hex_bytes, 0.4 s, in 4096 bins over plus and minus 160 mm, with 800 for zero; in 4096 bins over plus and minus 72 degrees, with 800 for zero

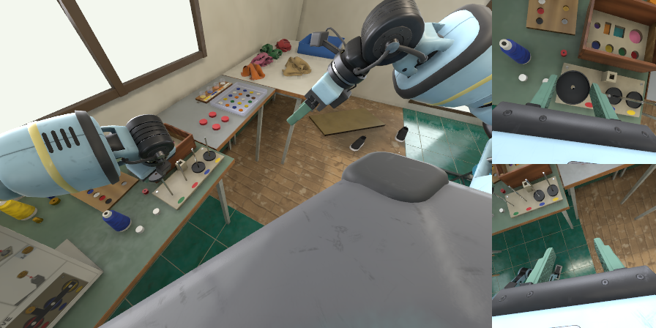R 140 245 383, -39 87 30, 58 -2 81, 67. L -284 403 309, -43 87 25, 50 0 87, 57. Base. Head -30 50. Camera 1366, 0 77 64, 100 0 0

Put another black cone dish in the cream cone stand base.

80080080080080080062F7AF82C85580080080091F800800800800800
